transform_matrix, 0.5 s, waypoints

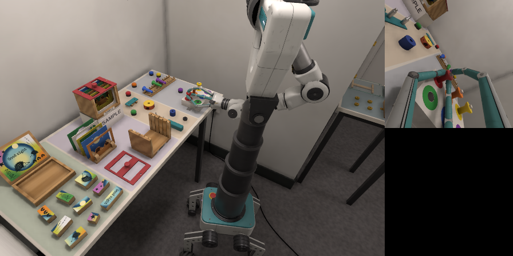R 285 -384 873, 93 -37 -6, -30 -81 50, 18, tips 0 -15 200, 14 7 198, -15 8 199. Base. Camera 180 680 1595, 5 -74 -68, -99 -11 4
matrix: 0.236 -0.296 0.926 0.285 0.447 -0.813 -0.373 -0.384 0.863 0.502 -0.060 0.873; gripper: 0.018; thumb: 0.000 -0.015 0.200; index: 0.014 0.007 0.198; middle: -0.015 0.008 0.199
base: 0.000 0.000 0.000

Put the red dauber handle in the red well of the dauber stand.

matrix: 0.253 -0.286 0.924 0.271 0.439 -0.817 -0.373 -0.379 0.862 0.500 -0.082 0.884; gripper: 0.024; thumb: 0.000 -0.018 0.200; index: 0.017 0.009 0.199; middle: -0.018 0.009 0.199
